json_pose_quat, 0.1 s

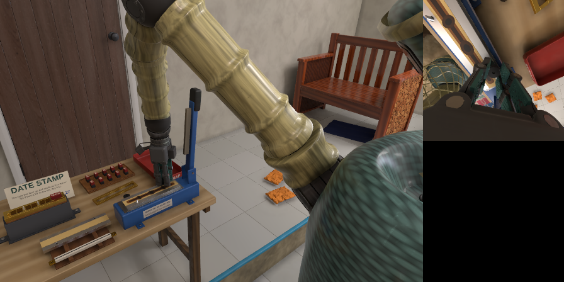R 427 -624 95, -2 -1 -100, -32 -95 2, 22. Base. Camera 415 259 695, -16 -87 -46, -98 18 0
{"arm": {"position": [0.427, -0.624, 0.095], "rotation": [0.008, 0.986, -0.164, -0.009], "gripper": 0.022}, "base": [0.000, 0.000, 0.000]}

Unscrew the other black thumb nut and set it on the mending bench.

{"arm": {"position": [0.428, -0.625, 0.094], "rotation": [0.002, 0.998, 0.068, -0.007], "gripper": 0.012}}
